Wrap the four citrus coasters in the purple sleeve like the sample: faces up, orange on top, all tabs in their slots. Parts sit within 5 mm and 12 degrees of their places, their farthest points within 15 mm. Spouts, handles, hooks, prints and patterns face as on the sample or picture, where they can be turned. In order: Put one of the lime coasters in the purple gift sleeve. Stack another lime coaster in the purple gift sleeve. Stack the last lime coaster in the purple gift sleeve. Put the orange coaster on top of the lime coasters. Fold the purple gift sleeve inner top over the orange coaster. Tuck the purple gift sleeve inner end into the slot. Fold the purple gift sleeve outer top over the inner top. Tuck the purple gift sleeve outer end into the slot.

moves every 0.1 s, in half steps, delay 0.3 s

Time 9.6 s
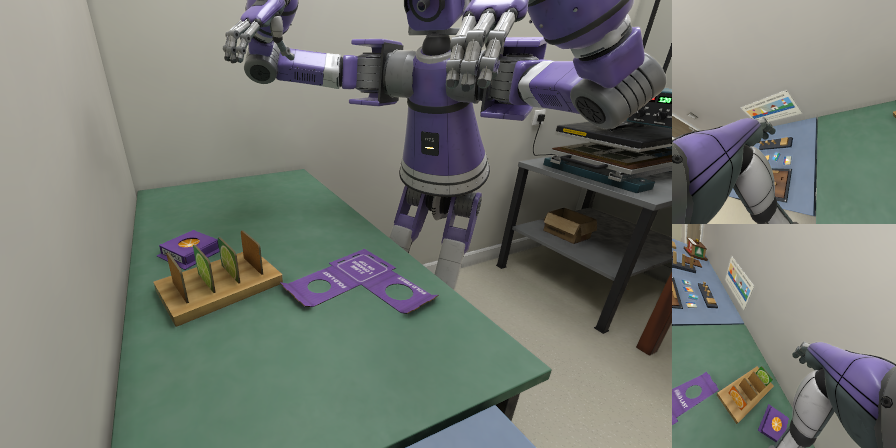C526 R462514466500600500446500416096t515464607i521630607m504630608r487630605e446515536 L545517374500600500554500584096t515536606i521371607m504369608r487369605e611521405

E474600
E475597
E482572
hold
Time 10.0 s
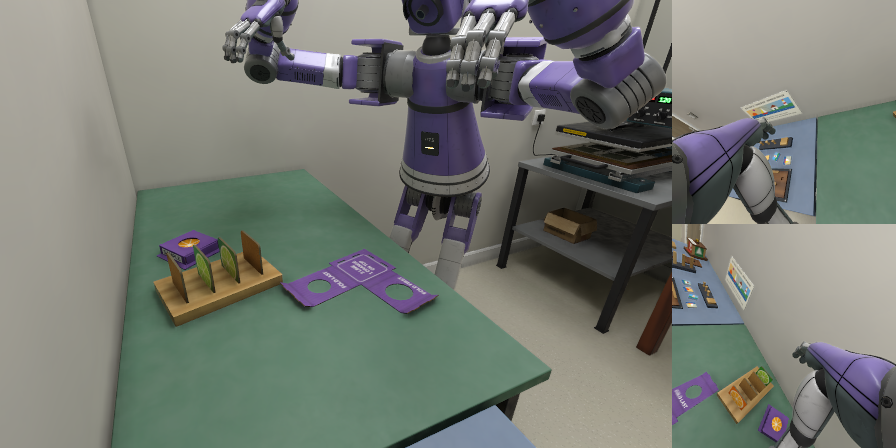C526 R462514466500600500446500416096t515464607i521630607m504630608r487631604e446515536 L545517374500600500554500584096t515536606i521371607m504369608r487369605e611521405

hold
hold
hold
hold
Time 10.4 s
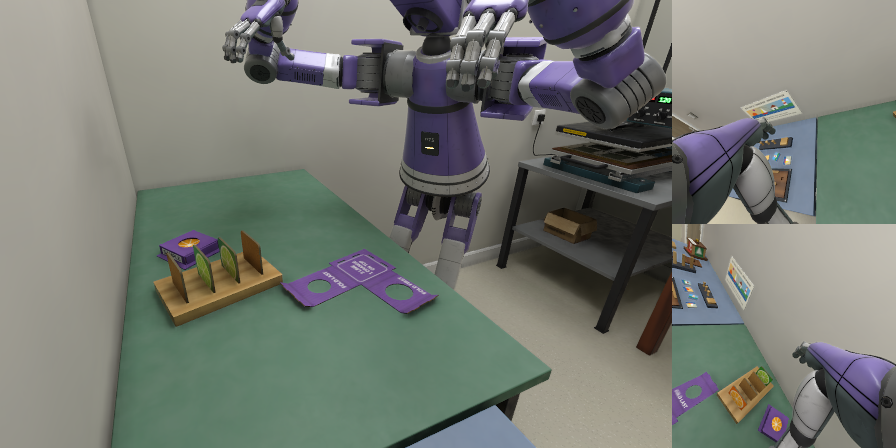C526 R462514466500600500446500416096t515464607i521630607m504630608r487631604e446515536 L545517374500600500554500584096t515536606i521371607m504369608r487369605e611521405

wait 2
R496514492500502500500t500505505i500494505m500495505r500495505e499500510 L499504502502502501500t500495505i500505505m500506505r500506505
R491532482500504500500t500511509i500488510m500489510r500489509e500502516 L497510503504502501500t500489509i500511509m500511509r500512510e510498501
R485558471498506499500t500512509i500487510m500489510r500488510e498516514 L495518506507504504500t500488509i500511509m500512510r500513510e519496503
R480578462498508499500t500510507i500487509m500488509r500487509 L492522509510506506500t500490507i500512509m500512509r500513509e521498503
R474592454498512499500t500507504i500487508m500487508r500488508 L491530511513506506500t500494504i500511508m500512508r500511507e521504503
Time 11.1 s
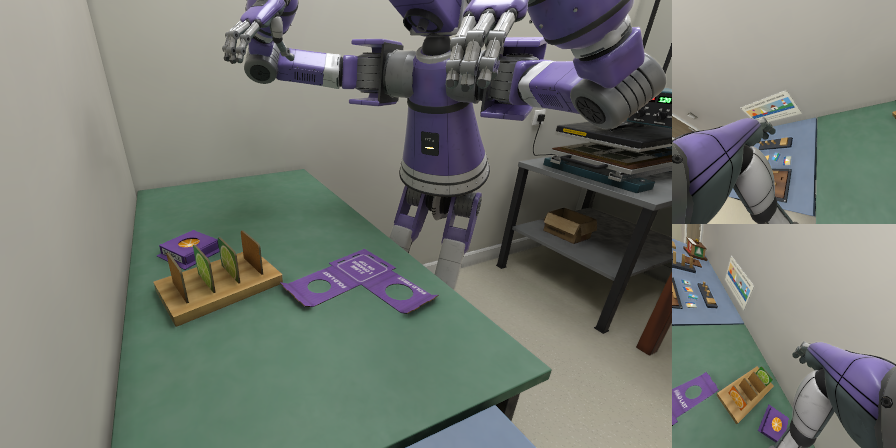C526 R461516465500600500445500416096t515466609i521627609m504628610r487628607e446515537 L545518375499600501554499584096t515534609i521373609m504372611r487372607e612521405

R473594451497512497500i500488507m500487507r500488507 L492530509515506507500i500506504m500506504r500505503e514510502
R475596450497512497500t500504502i500488506m500487505r500488504 L492530509515506507500t500497502i500506503m500505503r500504502
R475594452498512499500t500504502i500488503m500488502r500488502 L491528511513506506500t500496502r500502501
R473596451498512499500t500507504i500489501m500488500r500489500 L491530511513508506500t500495502i500503501
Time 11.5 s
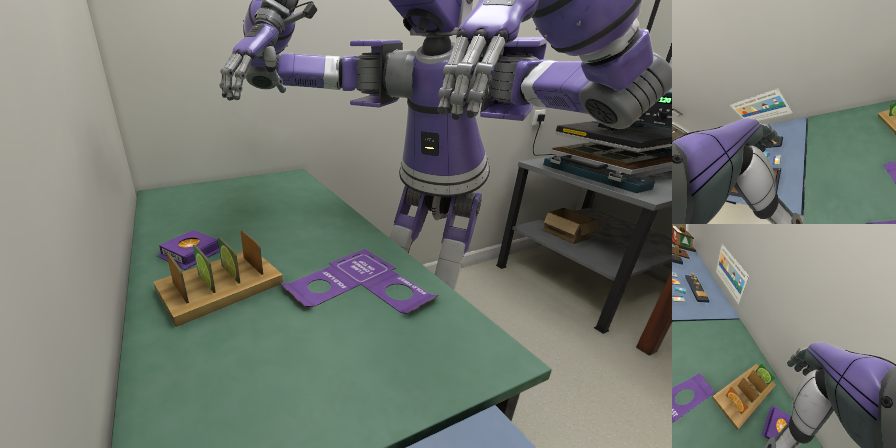C526 R456533456501600499439500421096t515478618i521611621m504612622r487612619e446522537 L543523377496599510558495581096t515522618i521387621m504387622r487387618e616522406

R475596450497512500500t500508504i500490500m500489500r500488500 L491530511515508507500t500489502i500510503m500506501
R473596451497512500500t500510504i500489500m500488500r500488500 L491528511513506506500t500501500i500500501m500501500
R475598450497510497500t500512502i500488500m500488500r500487500 L491530511513506506500t500497501i500499500m500502500
R475596450497510497500t500510501i500488500m500488500r500488500 L491530511513508506500t500503500i500495498m500497499
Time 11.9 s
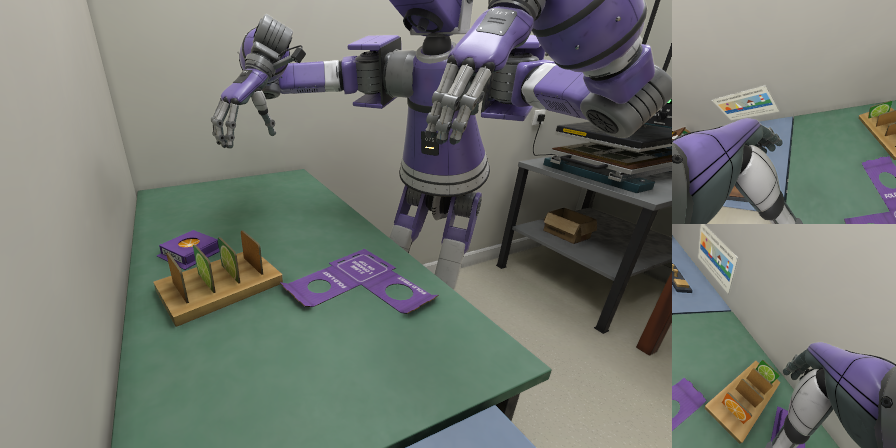C526 R451554445503600498432501426096t515484621i521596626m504597625r487598621e446530533 L541530380491598520562489577096t515517620i521392622m504390624r487390620e618526406

R473594451497512500500t500509500i500489500m500488500r500488500 L489530509513508506500i500499499
R475592452497512500500t500511500i500488500m500488500r500488500 L492528509513506506500
R477584457497510500500t500513500i500488500m500488500r500488500 L492526509513504506500
R483562467497508500500t500513500i500492500m500493500r500493500 L494520508509504505500
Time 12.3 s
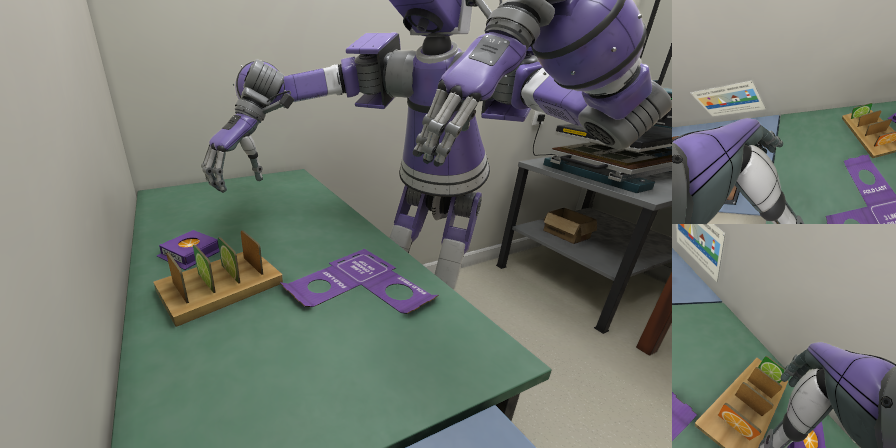C526 R445576434504600497427501432070t515497624i521582625m504582625r487582621e448540526 L539536383488594531567485572096t515514621i521395624m504392624r487390620e618531406

R490538478498506499500t500512500i500494500m500495500r500495500 L496512505506504502500
R493520489t500512500m500496500r500497500 L497506503
Rt500512500m500497500
Rt500501500i500498500m500499500 L500500500
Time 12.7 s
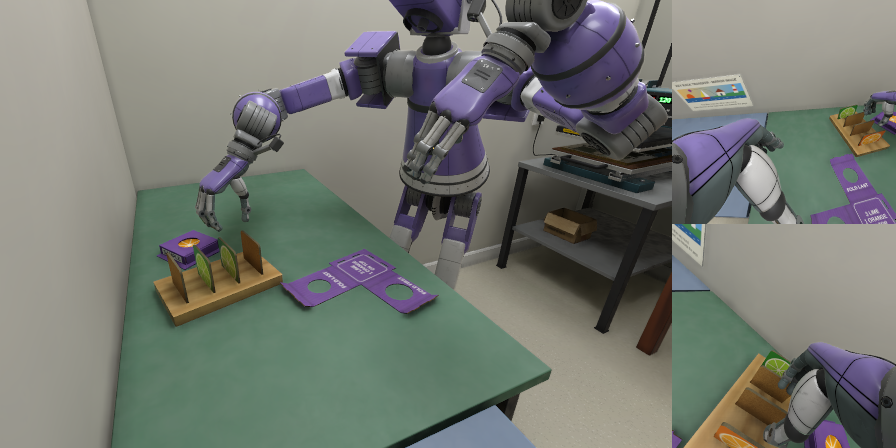C526 R441592426504600495422500437043t515512624i521569626m504570625r487570622e451546519 L537541385486591539570481568096t515515621i521395624m504391623r487390620e618535407

Rt501509498i500493498m500496499
R500500500t500502500i500500499m500500499
R500510497t500505500i500502500m500501500
R500520497t500499501i500503501m500501501
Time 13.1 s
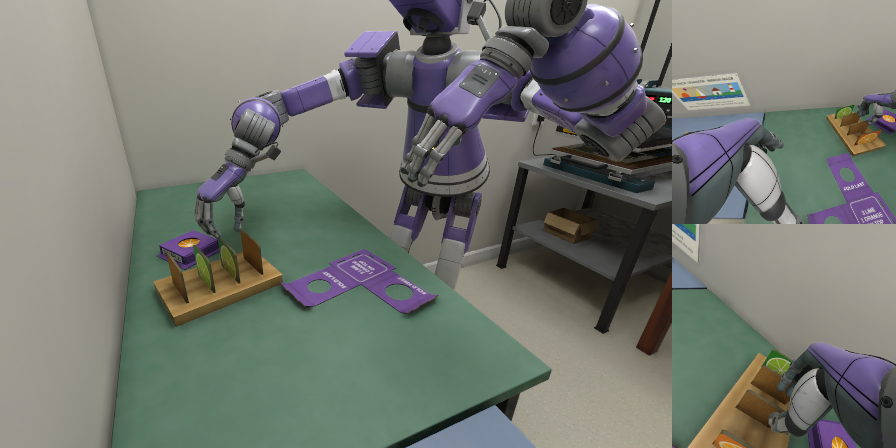C526 R440594425505600495422501438030t515521624i521566626m504567625r487567621e451546519 L537541385486591540571481568096t515515621i521395624m504391623r487390620e618535407

R497532497t500510498i500495499m500497500
R497540497t500502500i500499500m500498500r500498500
R500540497t500504500i500496500m500495500r500495500
R500530500t500501501m500495500
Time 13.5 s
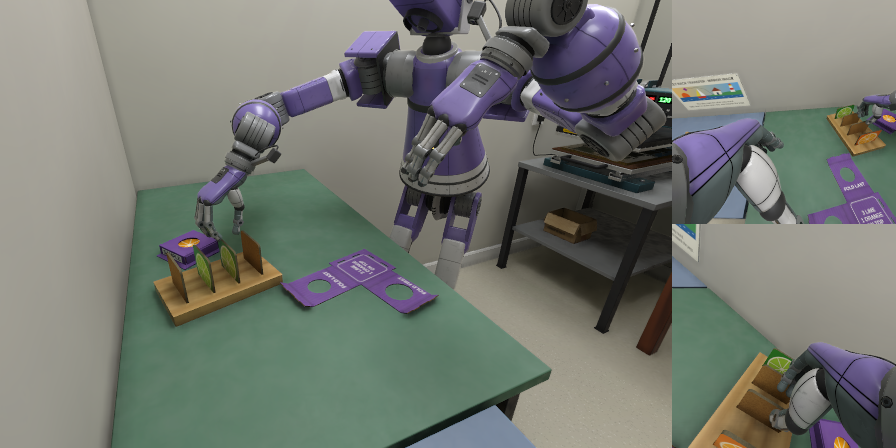C526 R440596425505600495422500438026t515525624i521566625m504566625r487567621e452548519 L537541385486591540571481568096t515515621i521395624m504391623r487390620e618535407

R500518500t500503501i500497501r500495500
R500510500t500503500i500496500m500495500r500495500
Rt500504500i500495500m500495500r500495500
Rt500505500i500494500m500495500r500495500
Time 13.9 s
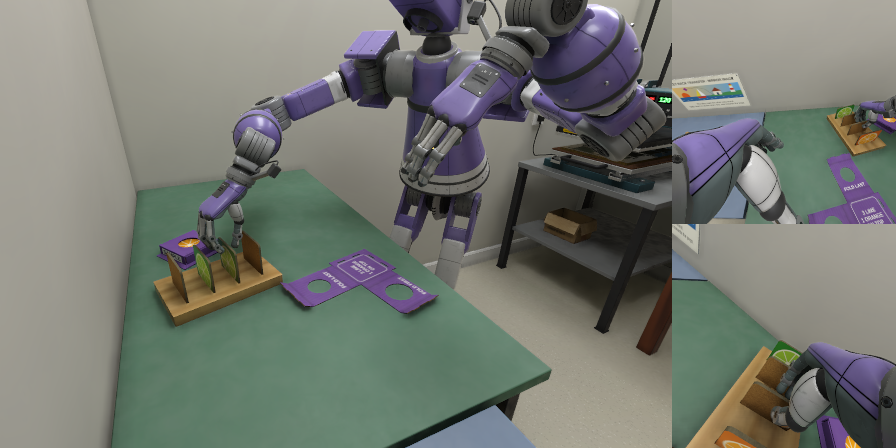C526 R440604424505600495422501438016t515530624i521561625m504561625r487563621e453550518 L537541385486591540571481568096t515515621i521395624m504391623r487390620e618535407

Ri500495500m500495500r500495500
Rt499504500i500495500m500495500r500495500
R500494500t499505500i500495500r500495500
R500486500t500503499i500498499m500499499r500494500
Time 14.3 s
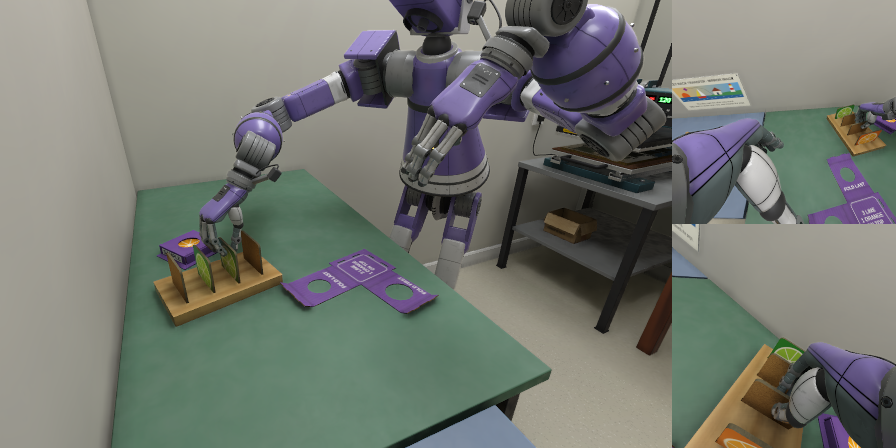C526 R440605424505600495422501438006t516535624i521556626m504555625r487557622e453551518 L537541385486591540571481568096t515515621i521395624m504391623r487390620e618535407

R500470500t501508497i500497498m500499498
R499452502t501510496i500497498m500498498r500498499
R499430502r501497499
R503414500i499494498m500497499
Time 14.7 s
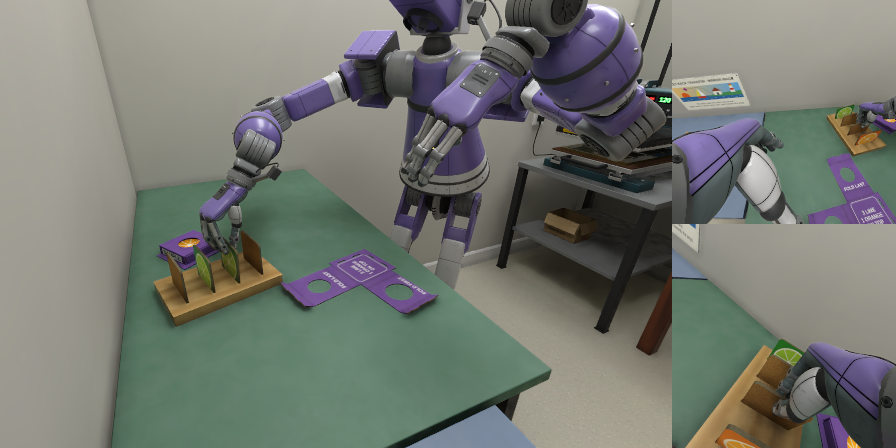C526 R440603424505600495422500438002t515536625i521552626m504553626r487551622e452549518 L537541385486591540571481568096t515515621i521395624m504391623r487390620e618535407

R514416499497496500500r500499500 L498504499503502503500
R527430496493490499500 L497510497507504504500
R549456495488480498500r500499499 L494518495512506505500
R569478493486472498500 L491524492515508507500
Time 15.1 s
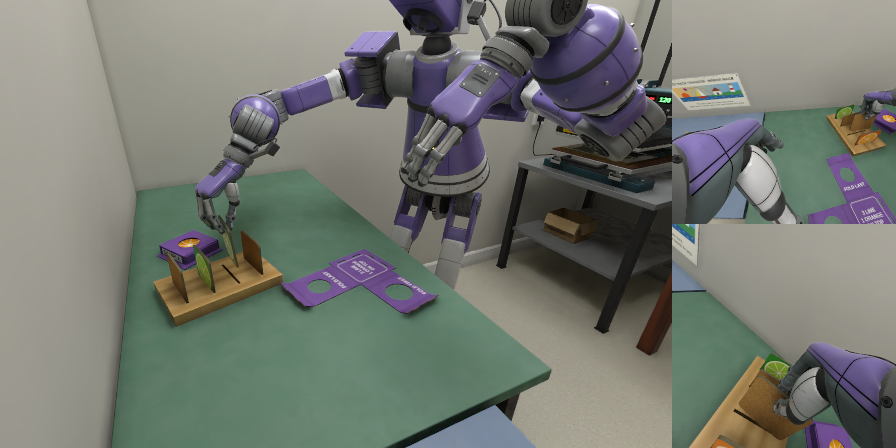C526 R441584424504600494422499437000t516538624i521554626m504552625r488550622e450543519 L537542385486590541571481567096t515515621i521395624m504391623r487390620e618535407

R577496492483470499500 L491528489519508508500
R582500491481468497500 L489528488521508510500
R586504492481468497500 L488530490521510510500
R583502492480468496500 L489528491519510508500
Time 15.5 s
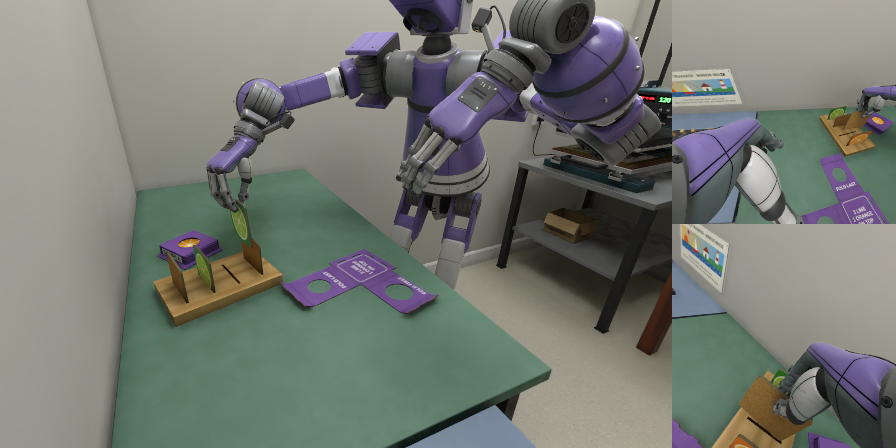C526 R455578423507598484435492424000t516538624i520554626m504552625r487549621e450543522 L535546383484584552576477561096t515515621i521395624m504391623r487390620e616538407

R583502492480468496500 L489528491519510508500
R582504491480468499500m500499500 L488530490518510510500
R584504490481466497500 L488530490518510510500
R584504490480466496500 L488532492519510508500
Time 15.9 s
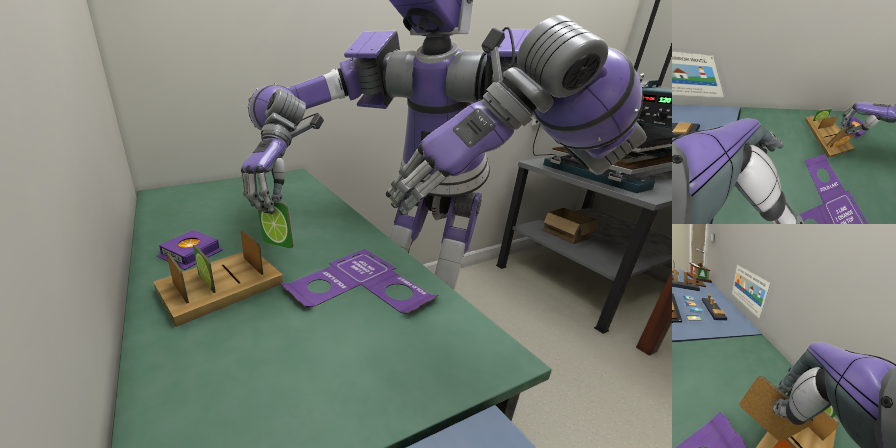C526 R471578420513596474453483413000t516538624i520554626m504552625r487549621e450547525 L533551382483575564581474552096t515515621i521395624m504391623r487390620e611542407

R583504492480468496500 L486538507519510508500
R582504491481468497500 L483548523519508508500
R582502491480468499500 L482562543519508508500
R579502491481468497500e509514484 L482570558519510508500
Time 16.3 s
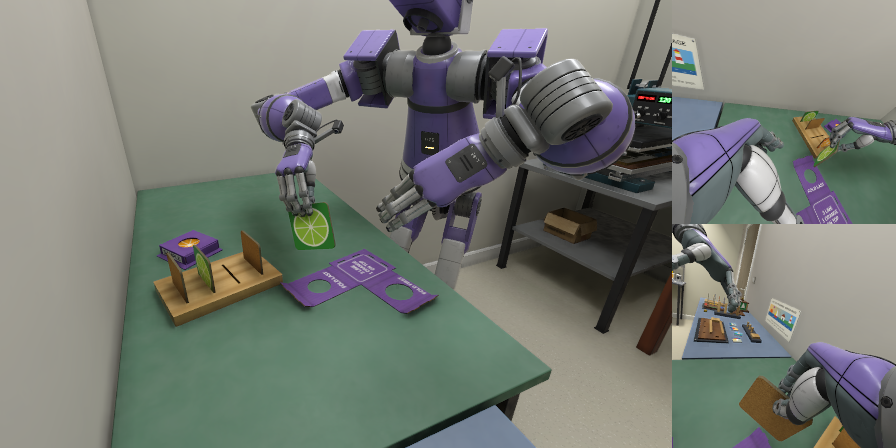C526 R490579418523591464475470408000t516538624i520554626m504552625r487549621e452552525 L530558381484564575587473542096t515515621i521395624m504391623r487390620e605545408

R576502491481470497500e508512478 L481574568519510508500
R569502490483472499500e511514478 L483570567516508509500e509554526
R553502493488478498500e510512482 L487552549513506506500e507536519
R535500496491486498500e506504487 L493532530509504505500
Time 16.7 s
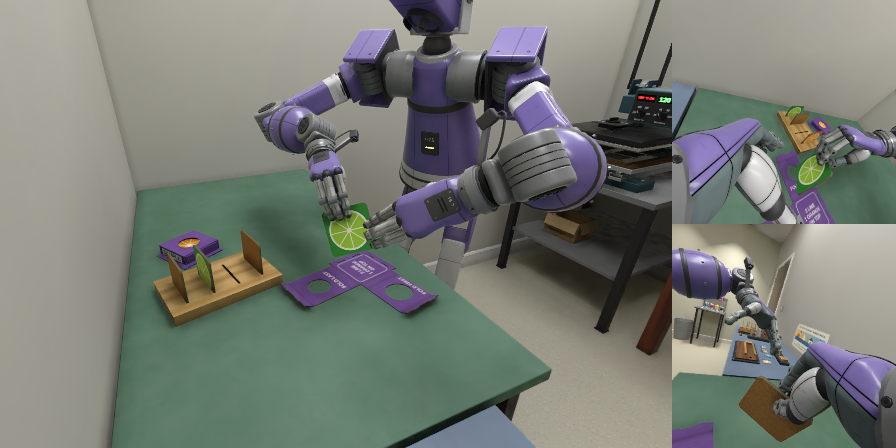C526 R509579416534584458497457410000t516538624i520554626m504552625r487549621e454555521 L526571392486551585591474531096t515515621i521395624m504391623r487390620e604557413

R517502499 L496520517
hold
hold
L500500500
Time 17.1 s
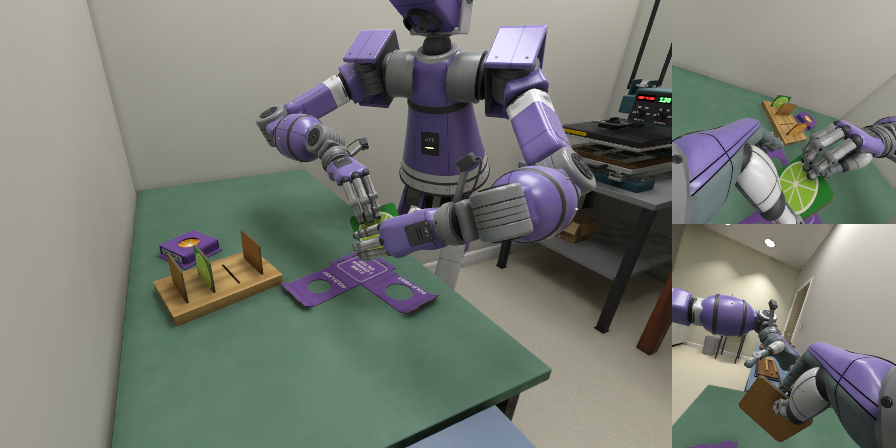C526 R519579414540580456509449415000t516538624i520554626m504552625r487549621e456557518 L524582402487542590594476525096t515515621i521395624m504391623r487390620e605563416

L499500502501500498500
L498504506503502497500
L497510513505506497500
L495516522510510495500
L494522529512512492500
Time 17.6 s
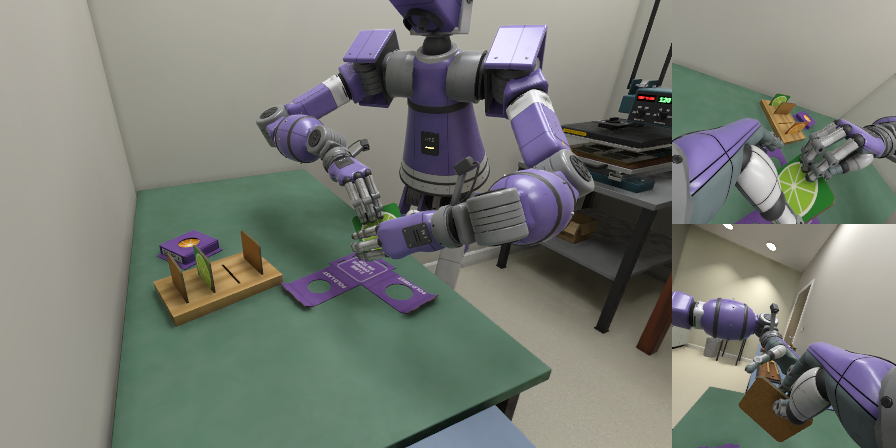C526 R519579414540580456509449415000t516538624i520554626m504552625r487549621e456557518 L523582403488542590594474524096t515515621i521395624m504391623r487390620e605563416

Rt499508498i500493498 L494522532511510491500
L498518527508508494500
L500512521
L500508516
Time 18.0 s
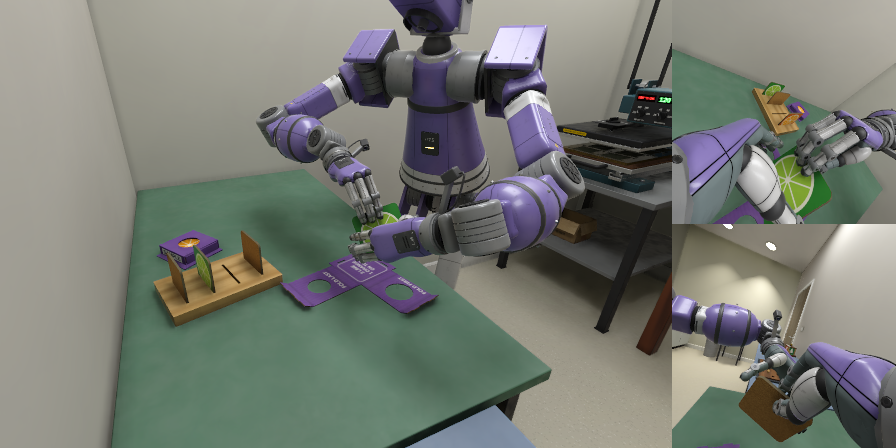C526 R519579414540580456509449415000t516538624i521554626m504552625r487549621e456557518 L522586408497535594593468515096t515515621i521395624m504391623r487390620e601564417

hold
Li500496497
Li500496497
Lt500496502i500501500m500505502r500505502
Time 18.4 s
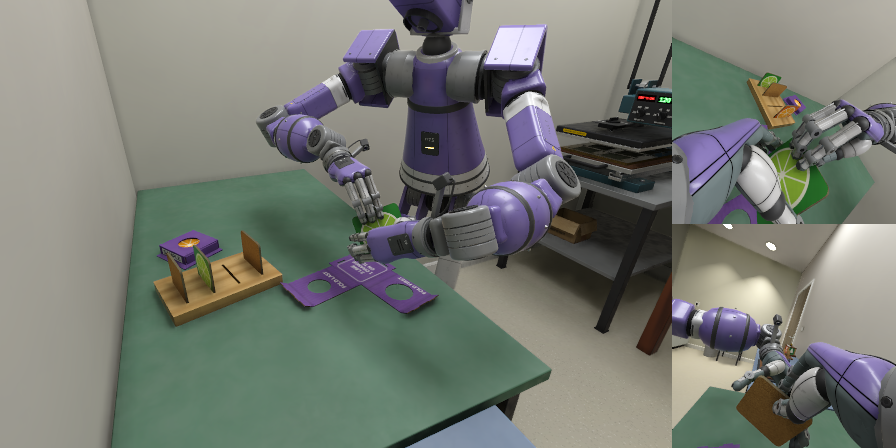C526 R519579414540580456509449415000t515537624i521553626m504552625r487549621e456557518 L523588412499533594593467512096t515515621i521394624m504391623r487390620e601566418

Lt500491503m500510502r500511502
L500502500t500490503m500511502r500511501
Lt500501500i500501501m500497500r500504500
Lt500501500i500503501m500495499
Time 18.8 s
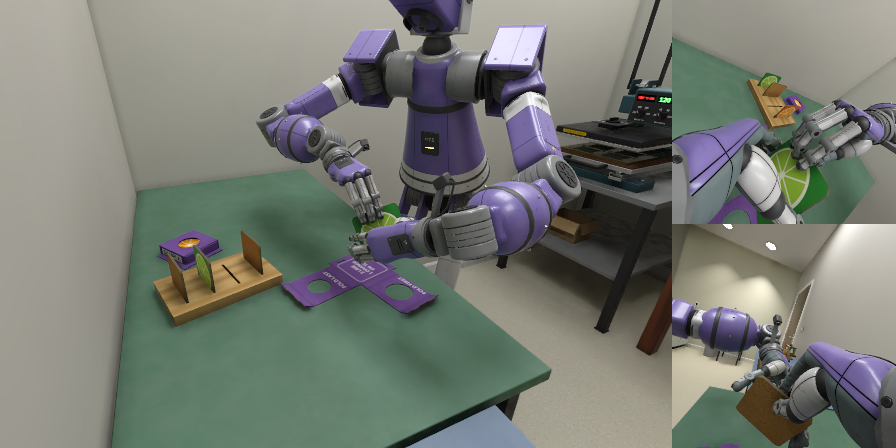C526 R519579414540580456509449415000t516537624i521553626m504552625r487549621e456557518 L522588412499533594593467513096t515512623i521396625m504395625r488395621e601566418

Lt500497500i500505501
Lt500494501r500501500
Lt500490503i500509501m500506501
Lt500491503i500510501m500508501r500502500
